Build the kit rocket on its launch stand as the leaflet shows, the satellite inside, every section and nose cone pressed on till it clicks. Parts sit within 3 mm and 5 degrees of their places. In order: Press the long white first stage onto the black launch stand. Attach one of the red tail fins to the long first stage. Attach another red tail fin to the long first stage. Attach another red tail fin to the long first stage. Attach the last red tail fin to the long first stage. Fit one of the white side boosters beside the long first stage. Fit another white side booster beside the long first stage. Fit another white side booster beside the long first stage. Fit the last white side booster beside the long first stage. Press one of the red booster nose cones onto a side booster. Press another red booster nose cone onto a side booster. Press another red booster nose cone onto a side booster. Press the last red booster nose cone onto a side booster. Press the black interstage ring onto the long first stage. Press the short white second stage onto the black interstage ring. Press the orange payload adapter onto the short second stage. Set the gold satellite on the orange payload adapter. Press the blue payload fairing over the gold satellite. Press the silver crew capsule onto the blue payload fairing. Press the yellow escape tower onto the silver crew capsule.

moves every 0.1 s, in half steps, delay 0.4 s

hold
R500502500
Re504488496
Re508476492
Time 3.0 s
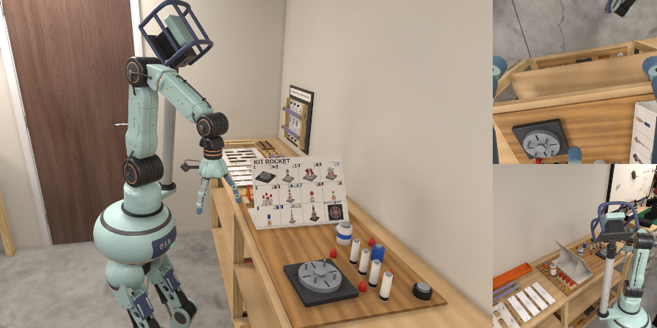C520 R473621492500600500544500590142t500418647i571541647m429541647e411524541

Re512468490
Re512472490
R500500500e508480492
Re504490496
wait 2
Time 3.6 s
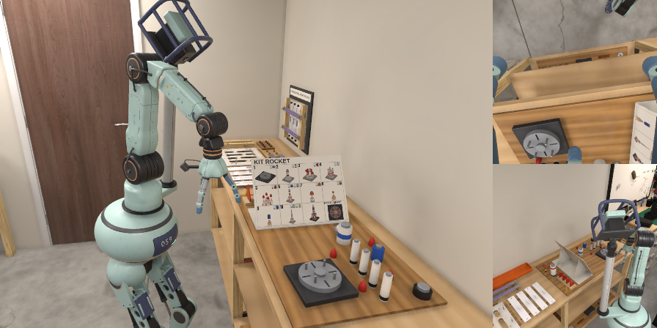C520 R473621492500600500544500590142t500418647i571541647m429541647e412520540

hold
hold
R500484500t500504500i496498500m504498500
R500472500t500512500i490494500m510494500
R500474500i490494500m510494500
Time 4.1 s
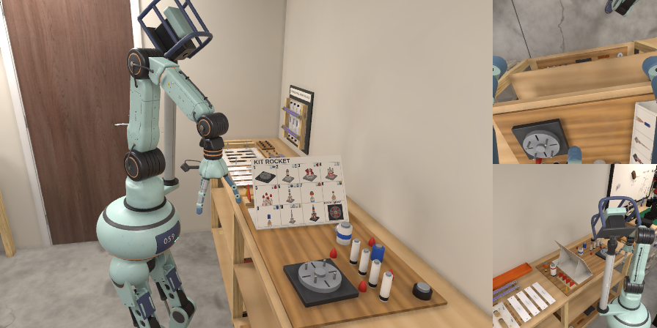C520 R473621492500600500544500590142t500418647i571541647m429541647e413517539

R500486500t500510499i491495499m509495499
R502494500t500507500i491495500m509495500
Rt500505500i490495500m510495500
R500500500t500505500i490494500m510494500
Rt500506500i490494500m510494500
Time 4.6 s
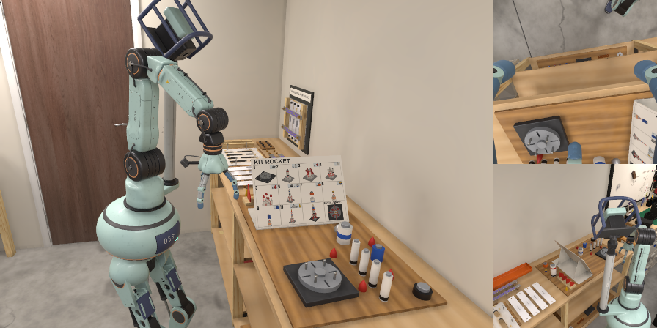C520 R473617492500600500544500590127t500428647i562536647m438536647e412517540

Rt500507500i490494500m510494500
Rt500508500i490494500m510494500
Rt500509500i490494500m510494500 B502499505
Rt500509500i496498500m504498500 B506496515
Rt500509500i496498500m504498500 B512492527
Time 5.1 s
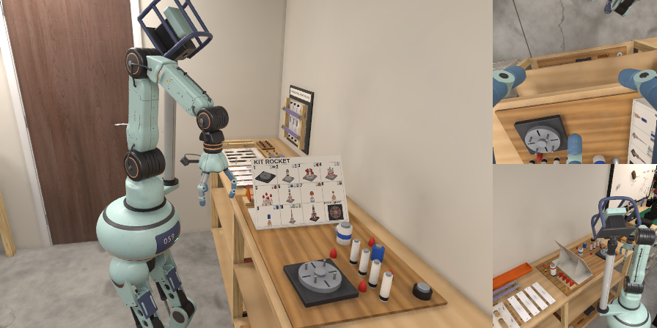C520 R473616492500600500544500590100t500438647i548528647m452528647e411517540

Rt500510500 B517489539
Rt500508499i487493497m513493497 B522486550
Rt500502500i499499500m501499500 B526484560
Rt500502500 B530482566
B532481571
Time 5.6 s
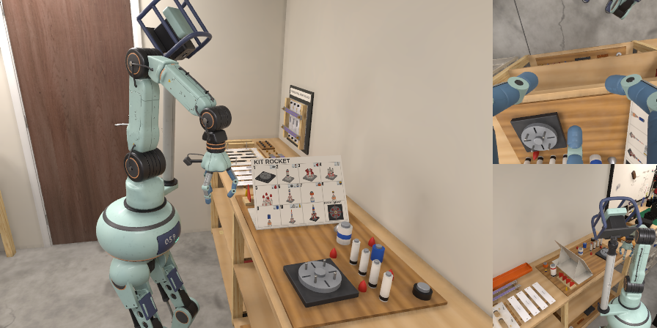C520 R477616493500600499540501592075t500451647i538522647m462522647e413517538

B533480575
B533480576
B533480576
B533481573
B530483567
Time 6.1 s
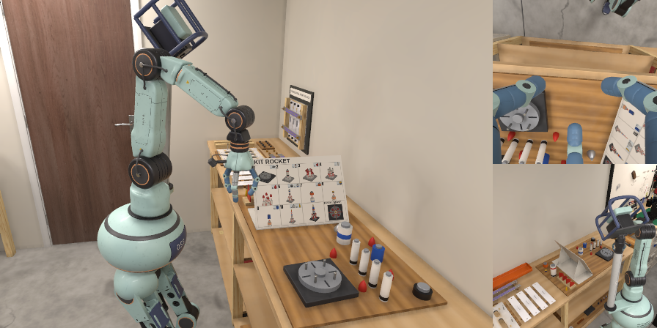C520 R497616497500600499518501598065t500458647i535520647m465520647e424517526

B527484562
B522486552
B518488542
B513491531
B508495519
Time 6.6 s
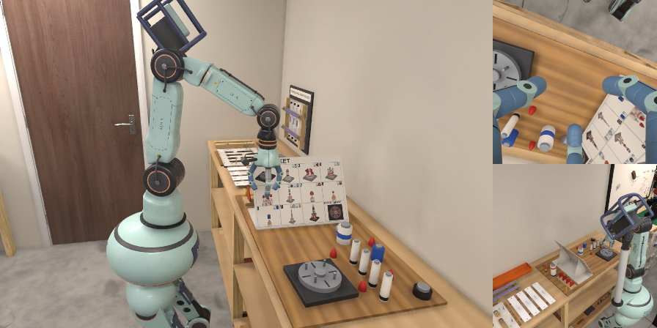C520 R519616507500600499490500599066t500459647i535520647m465520647e441517516

B503498507
hold
hold
hold
hold
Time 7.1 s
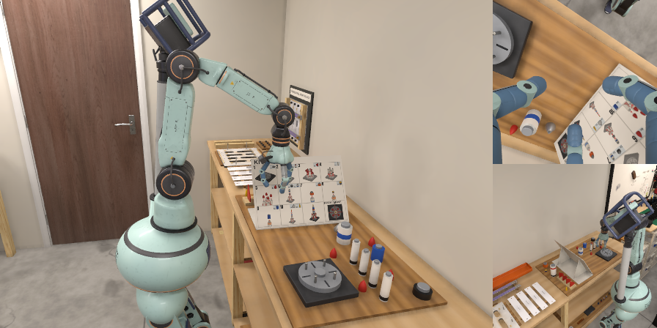C520 R529616515500600500476500597066t500459647i535520647m465520647e450517512

hold
hold
R500496502
R502478506500502500500
R504460516500504500500
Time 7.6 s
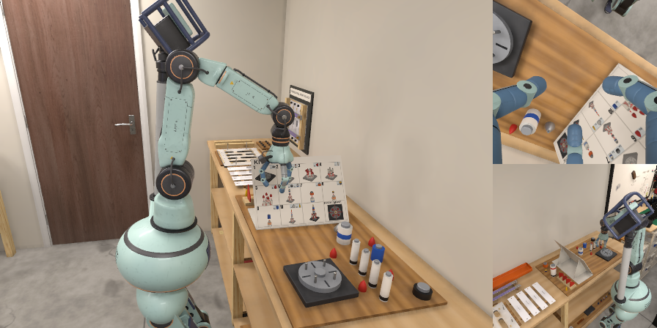C520 R528616515500600500476500597066t500459647i535520647m465520647e450517512

R509446536500506500500
R517442560500508502500
R525446584502510502500
R530456603502514502500
R534464615502516502500
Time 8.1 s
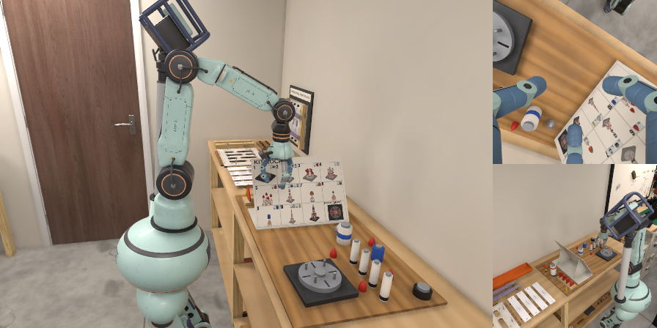C520 R529612517500600500477500597066t500459647i535520647m465520647e449516512

R534474617502518502500
R534484621504522502500
R534492621504524502500
R534498621504524504500
R534506621502524504500
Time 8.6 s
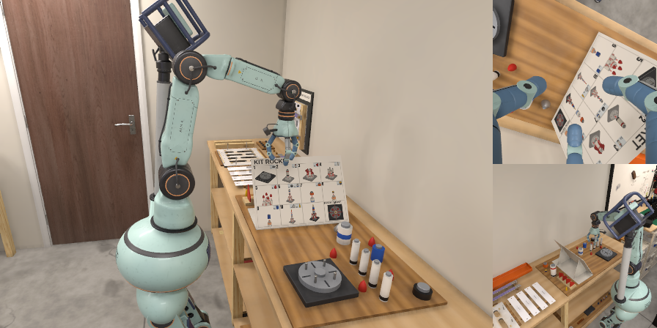C520 R535598540499600499488501599066t500459647i535520647m465520647e455517514

R534514619502526502500
R534520619502526502500
R534528617504526502500
R534536615504524502500
R534546613502522502500
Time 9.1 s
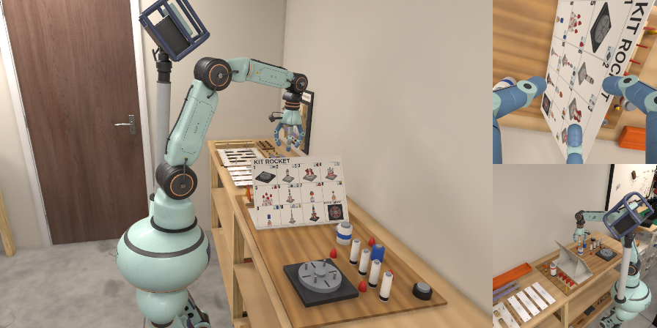C520 R543596573496600501510500599066t500459647i535520647m465520647e473524527

R532556609502520502500
R530570601502518502500
R527582588502516502500
R523594572502512502500
R519598556502510500500
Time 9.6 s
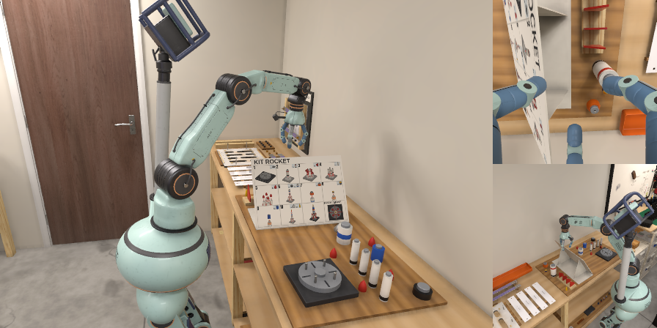C520 R551603605494600502533500595066t500459647i535520647m465520647e489539547

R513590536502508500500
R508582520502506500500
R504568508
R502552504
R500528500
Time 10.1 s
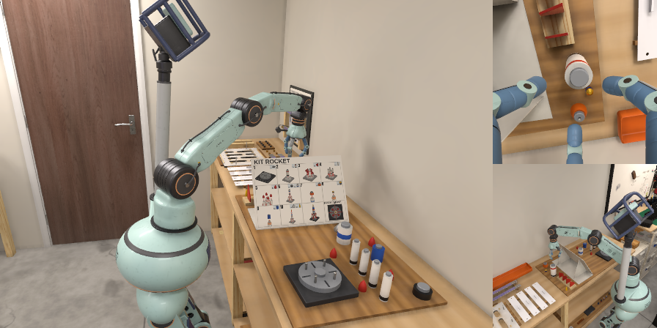C520 R557625627492600503545501589066t500459647i535520647m465520647e500563565

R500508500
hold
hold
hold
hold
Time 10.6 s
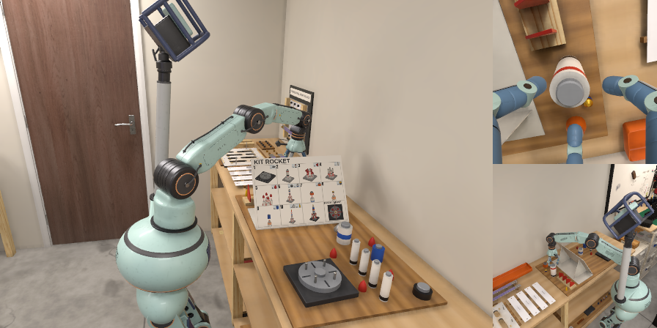C520 R558641630492600504547500588066t500459647i535520647m465520647e502569567

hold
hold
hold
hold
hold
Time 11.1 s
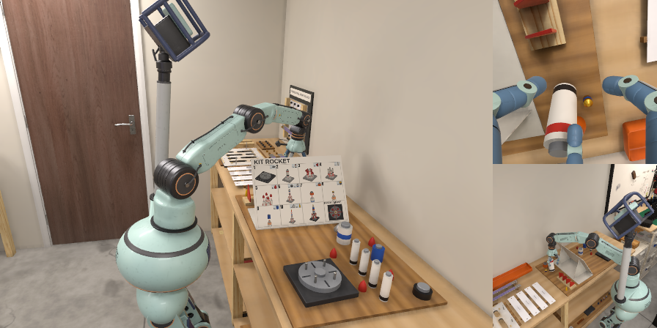C520 R558641630492600504547500588066t500459647i535520647m465520647e502568567

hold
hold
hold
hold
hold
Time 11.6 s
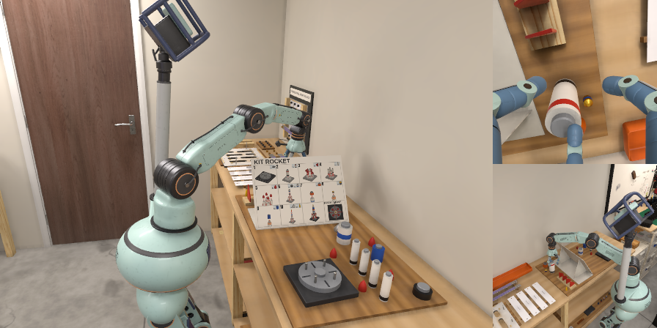C520 R558641630492600504547500588066t500459647i535520647m465520647e502568567

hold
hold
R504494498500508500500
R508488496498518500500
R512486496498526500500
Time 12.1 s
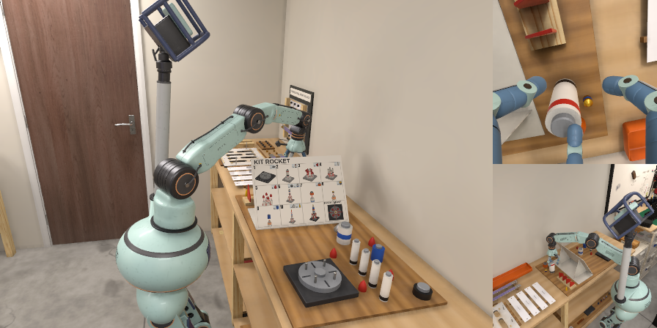C520 R558641630492600504547500588066t500459647i535520647m465520647e502568567

R514490496500532500500
R516492494500540498500
R518492492498544498500
R518494494500546500500
R518496494500548500500
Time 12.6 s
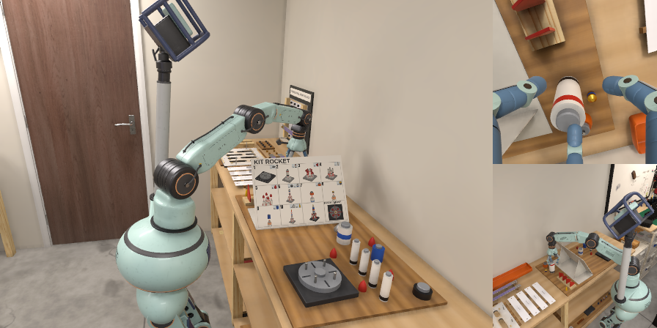C520 R559639630493600504557500582066t500459647i535520647m465520647e502569567

R518496494500550500500
R516498494500548500500
R516500494502546500500
R518500494502542500500
R518502494500536500500
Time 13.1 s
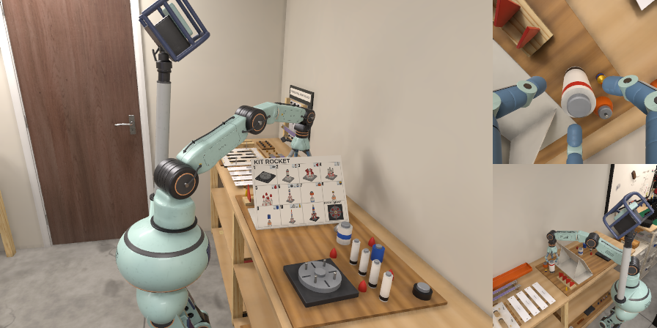C520 R564637629496600506586500552066t500459647i535520647m465520647e504569565

R518510494500530500500
R512518496502520500500
R504524498500510500500
R500516500500504500500
R500506502
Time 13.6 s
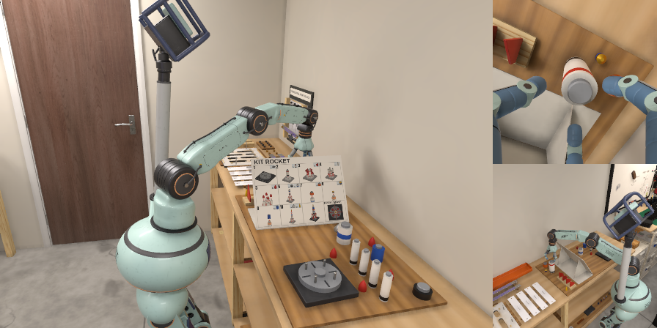C520 R569637627499600508599500513066t500459647i535520647m465520647e505570564

hold
hold
R504514498
R508530498
R506544500
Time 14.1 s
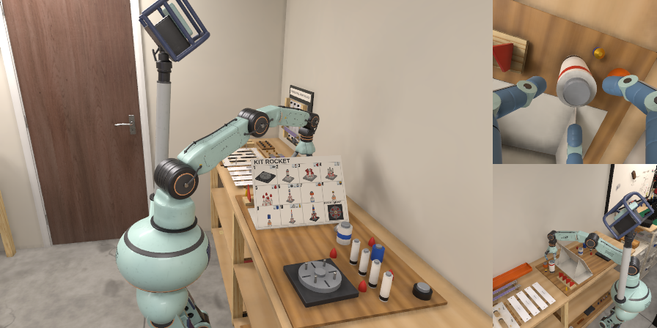C520 R571641627500600509600500502066t500459647i535520647m465520647e506571564

R502548500i499500500m501500500
R500542500t500509498i489494497m511494497
R500530500t500503500i498499500m502499500
R500518500t500512497i485491495m515491495
Rt500498501i504502501m496502501
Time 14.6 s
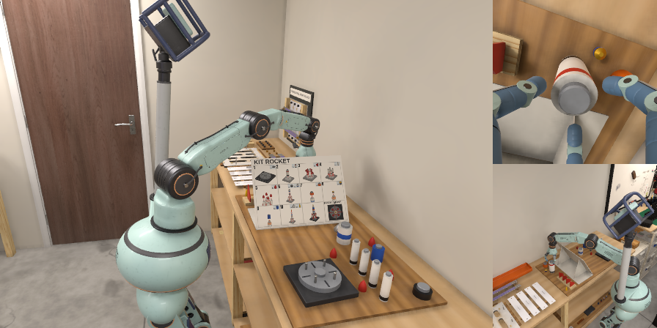C520 R572649627500600509600500502066t500459647i535520647m465520647e507574565

Rt500497501
Rt500503500i496498500m504498500
Rt500518495i478487492m522487492
Rt500529488i464479481m536480481
Rt500505499i494497499m505497499
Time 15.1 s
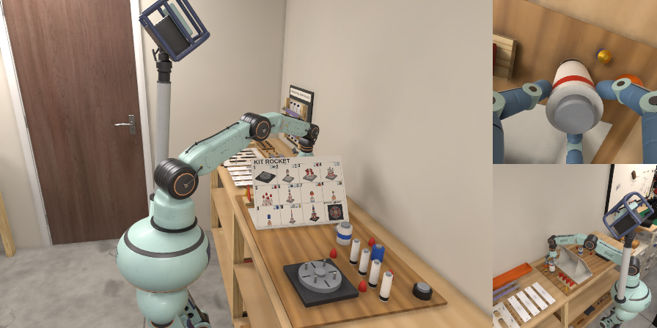C520 R572654627500600509600500503053t500464646i530517646m471517645e508576565

Rt500517495i480489492m519489492
Rt500528488i467481481m532481481
Rt500531486i464478477m536479477
hold
hold
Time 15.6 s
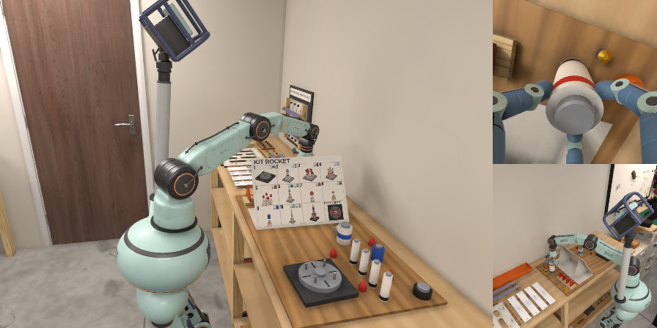C520 R572654627500600509600500503048t500467646i528516646m473515646e508576565

R498476502502500500500
R496452504504498500500
R500428508510494498500
R508412508518492496500
R526396502528488496500
R542390495534484497500
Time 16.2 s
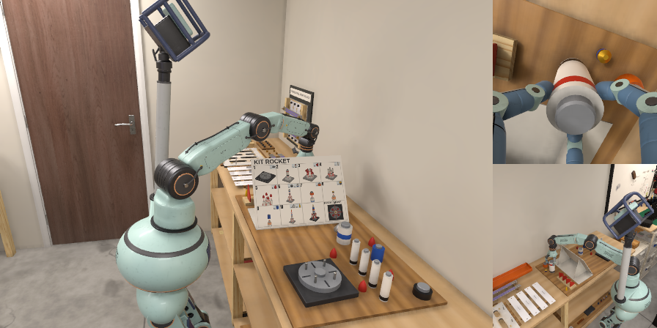C520 R572653627500600509600500503047t500468646i527516646m474515646e508575565

R554388483540484497500
R558396471542484497500
R561402453544484497500
R563412439544486497500
R561420423546486497500
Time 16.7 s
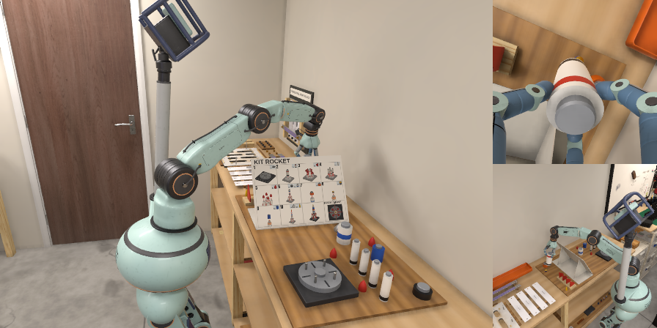C520 R577628628500596529599496512047t500468646i527516646m474515646e507566558

R558432409546488497500
R550444399542490499500
R540454393540492499500
R534464387536494499500
R526470380530496500500
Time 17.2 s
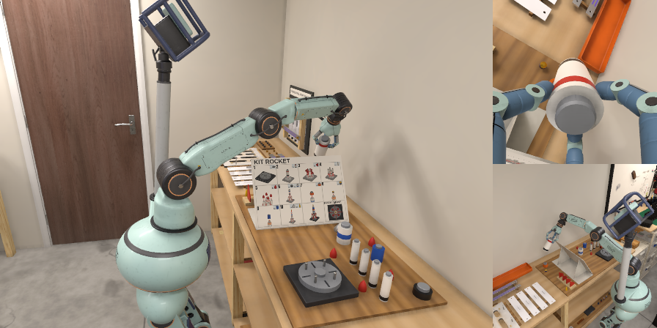C520 R593602616495577564597487523047t500468646i527516646m474515646e517568542

R518482376526498502500
R510488376522498502500i465477477m536480477
R502494374514498502500
R496502378508498502500
R490508378502500504500
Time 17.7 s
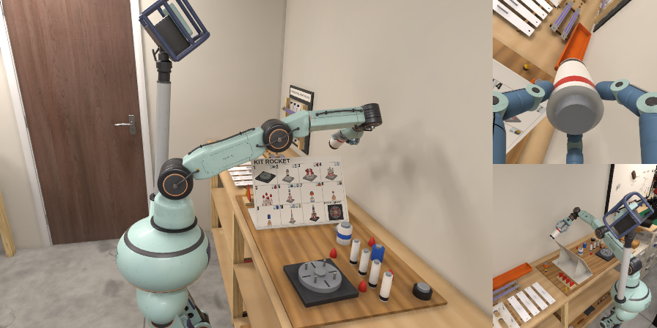C520 R604589587490550586595479523047t500468646i527516646m474515646e526574521

R482514378496500506500
R476518380490500506500
R470524383484500506500
R464530387478502506500
R458536391472504506500
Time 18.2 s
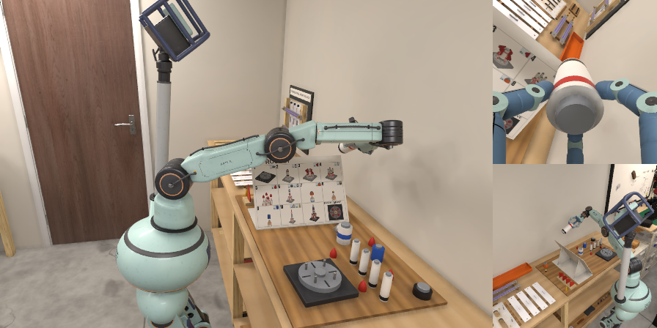C520 R606588553489539591595479521047t500468646i527516646m474515646e527576503

R452540395468504505500
R448544399466506507500
R444548405464508505500
R438550409460510503500
R433554415458510503500
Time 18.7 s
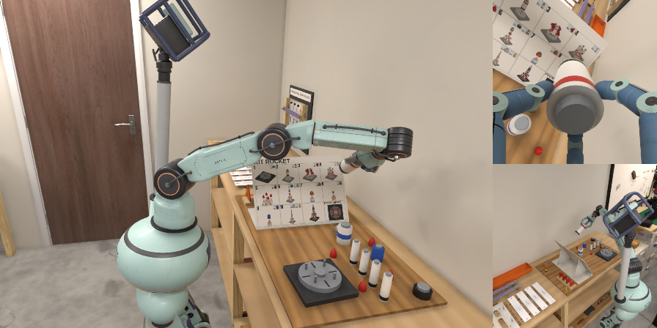C520 R598595521489553584597486522046t500468646i527516646m474515646e521567490

R431558417456512503500
R431562421454514503500
R431564425454514501500
R433568433454514501500
R439570439454514501500
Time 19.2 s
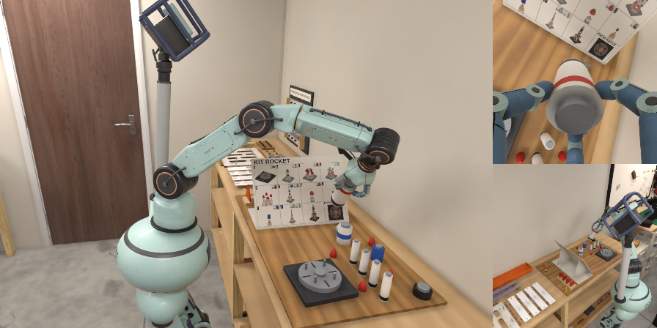C520 R583609494493577563599496516046t500468646i527516646m474515646e508549486

R455566451458512501500m534479477
R471562462462510501500
R490554478474506502500
R502544490486502500500
R506528498
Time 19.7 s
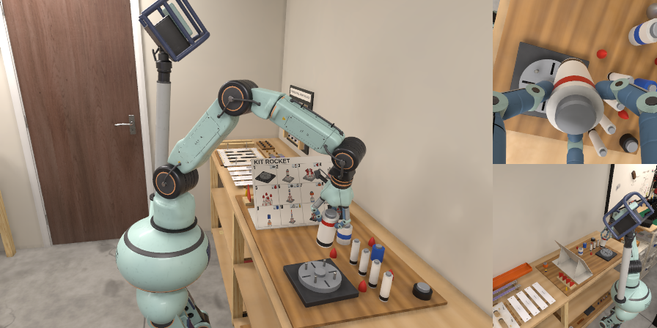C520 R565628473499596528600500504046t500468646i527516646m474515646e493535490

hold
hold
R500498500
hold
R498500496
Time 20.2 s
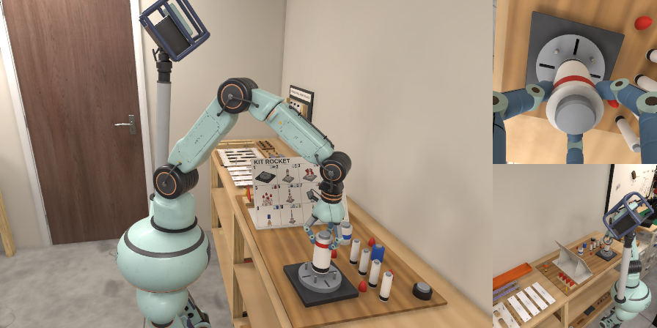C520 R562641467500600509600500499046t500468646i527516646m474515645e494535492

R496500494500500502500
R498504496
R500508498
R500510500
R500512500
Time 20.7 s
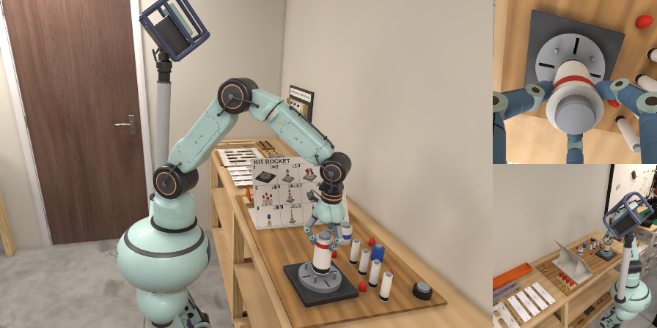C520 R561641466500600509600500499046t500468646i527516646m474515645e494535492

R500512500
R500510500
R500510500
hold
hold
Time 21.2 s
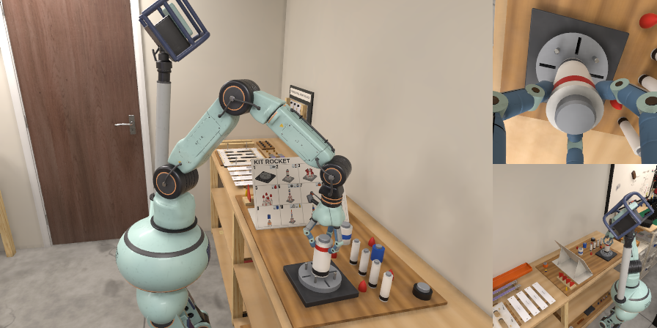C520 R561644466499600509600501499046t500468646i527516646m474515645e495536491

R500500500
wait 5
R500506500
R500510500
R500514500i465477476m533479479
R500518500
R500520500
Ri464480478m535480478
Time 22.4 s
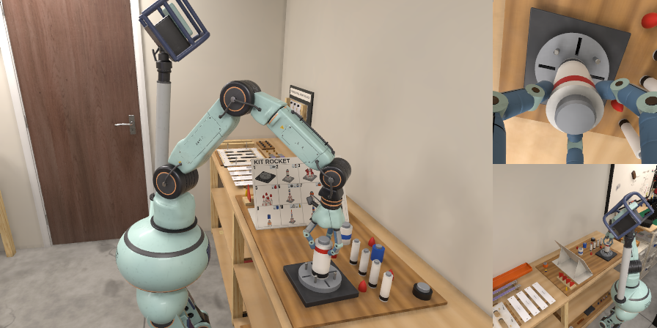C520 R561645466499600509600501499046t500468646i527516646m474515645e495537491

R500518500
hold
Rt500531485i463478476m536479476
R500520502t500532485i462478475m537478475
R500522502t500532484i461477474
R500524500
R500526500
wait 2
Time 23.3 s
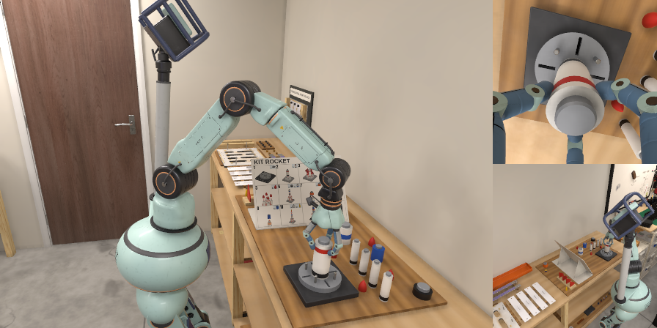C520 R561646466499600509600501499046t500468645i527516645m475515645e496537490

R500516500
R500510502
R500504502
R500500500
R500498500
hold
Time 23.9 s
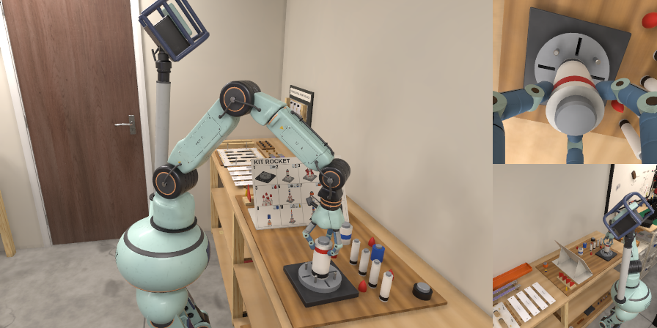C520 R561646466499600509600501499046t500468645i527516645m475515645e496537490

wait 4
R500496500
R498496502
hold
hold
R500498500500500500500
hold
hold
hold
R500500500
hold
hold
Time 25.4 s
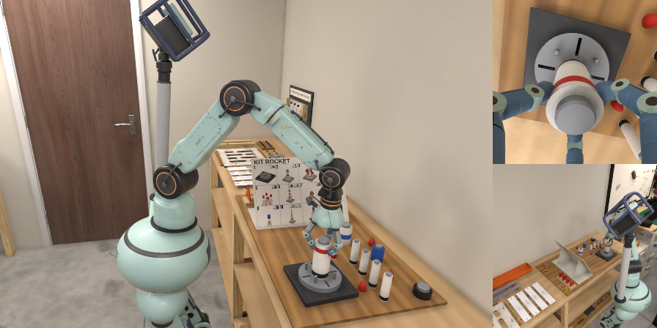C520 R561646466499600508600501499046t500468645i527516645m474515645e495536491

hold
Rt500531486i463478476m536479476
R500500500500500500500t500516495i480488492m519489492
Rt500499500i500500501m500500501
Rt500498500i502501500m498501500
Rt500496500i503502500m497502500
Rt500494500i506503500m493504500
Rt500493500i507504500m492505500
Rt500497501i505503501m494504501
Rt500499501i502501500m497502501
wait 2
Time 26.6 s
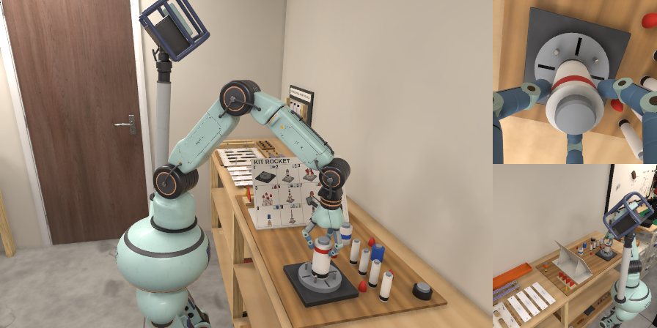C520 R561646466500600508600501499055t500463645i531518646m470517646e495536491

R500496500
R500476500
R496454504
R482442514
R470436527502500502500t500506500i495497500m505497500
R463436557t500512500i490494500m511494500
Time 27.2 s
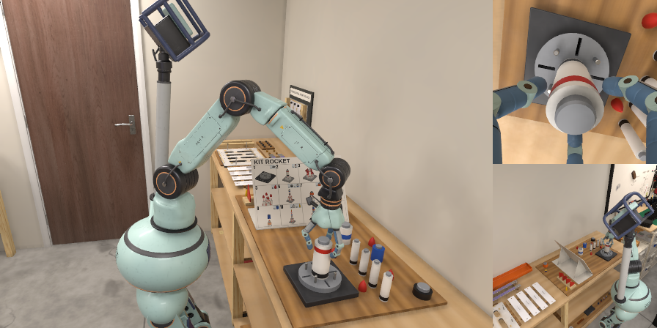C520 R561645466499600508600501499066t500459646i535520646m464521647e495536491

R463440585502498500500t500512500i490494500m511494500
R466444601t500512500i490494500m511494500
R472444610502498500500t500512500i490494500m511494500
R478448612502496502500t500503499i496498499m505497498
R480450614t500514494i482490492m518489491
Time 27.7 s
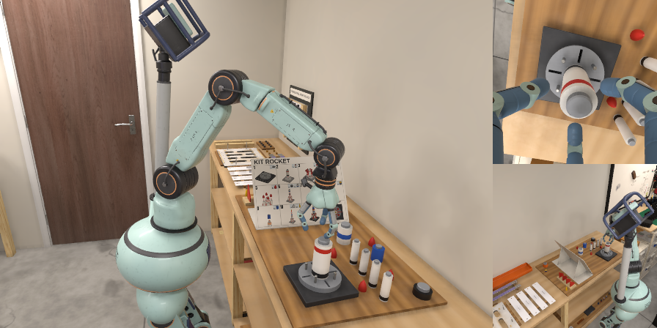C520 R555630473499600509600501499056t500465646i531518646m468518647e485529497

R484454616502498502500t500502499i497498499m503498499
R488458616502496500500t500514495i484491492m516490492
R490460618504496500500t500497503i504502504m495503504
R490462620504496500500t500505498i492495496m508496496
R490466622502494500500t500494503i506503504m494504504
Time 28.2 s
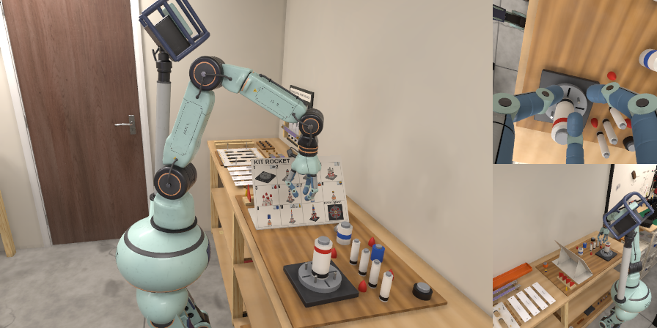C520 R547615502499600509600501502024t500479645i518510645m483510645e469521509

R490468620502494500500t500495502i506504503m494504503
R490472622502494500500
R492476622502494500500
R492482624502494500500i502501501m498501501
R490486624502494500500t500500501
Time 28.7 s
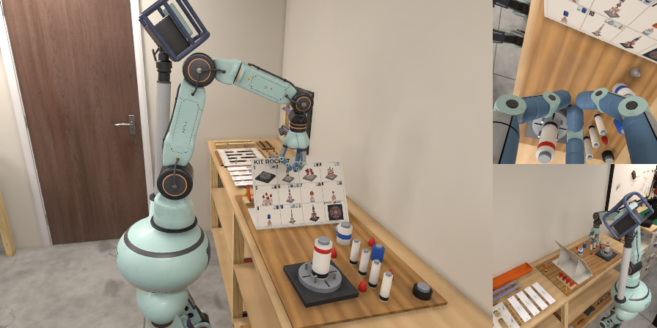C520 R543605533499600510600500506006t500487643i509505642m492505642e462519514

R490494626502494500500
R492504628502492500500
R492516626502492500500
R490530624502492500500
R490550614502492500500
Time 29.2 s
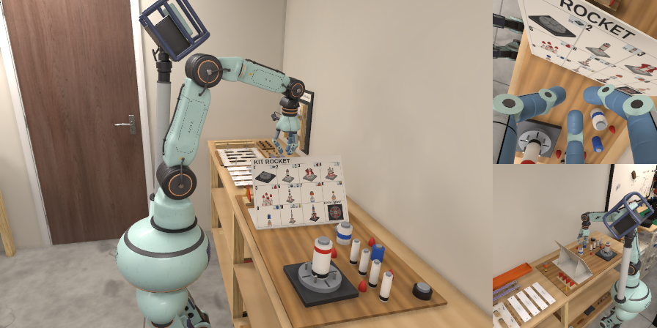C520 R539599566499600509599500511022t500481646i516510646m484510646e465520521

R494570600502494500500
R499592584502494500500
R501608564
R505618544502496498500
R510622528
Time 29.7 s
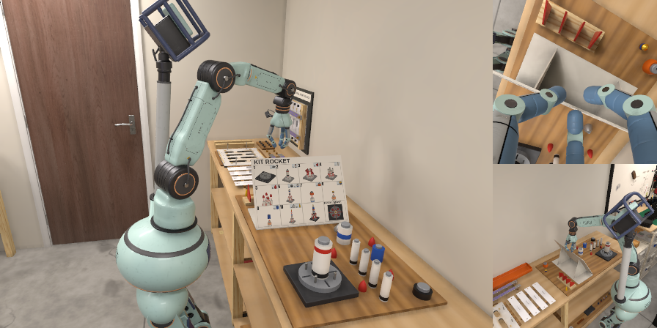C520 R536604599498600509598500518022t500481647i516510646m484510646e474526535

R516618514
R520612504
R522598498
R524582496502498500500
R520562498
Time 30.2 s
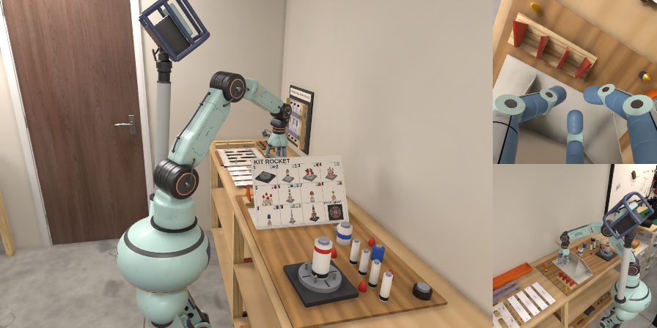C520 R536633614498600509598500522022t500481647i516510646m484510646e483537550

R512550498500500500500
R504528500
hold
R500498500
hold
